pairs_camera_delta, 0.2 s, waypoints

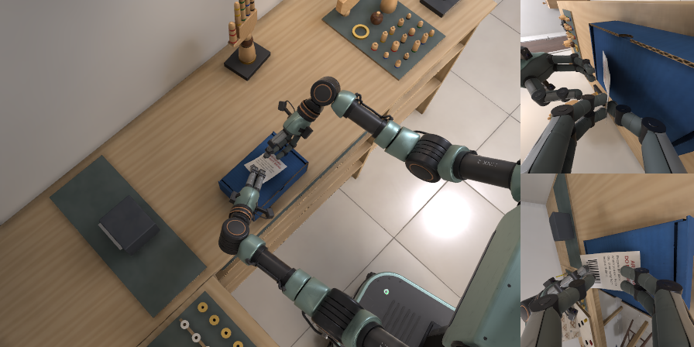R 36 -58 1395, -58 68 46, 53 -11 84, 36, tips 0 -27 145, 12 26 146, -12 26 146. L -14 2 1385, 22 -65 72, -40 62 68, 0, tips 0 7 144, 12 -7 146, -12 -6 146. Base. Camera 1402, -1 -37 -93

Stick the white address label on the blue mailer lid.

R: position x=-7 y=+13 z=+9 grip=+1 thumb thumb_x=+0 thumb_y=-1 thumb_z=+0 index index_x=+0 index_y=+1 index_z=+0 middle middle_x=+0 middle_y=+1 middle_z=+0 | L: position x=+0 y=+0 z=+0 rotation rx=-0.1 ry=+0.0 rz=+0.0 thumb thumb_x=+0 thumb_y=-5 thumb_z=-2 index index_x=+0 index_y=+4 index_z=-2 middle middle_x=+0 middle_y=+6 middle_z=-3 | base forward=+0 left=+0 turn_left=+0.0
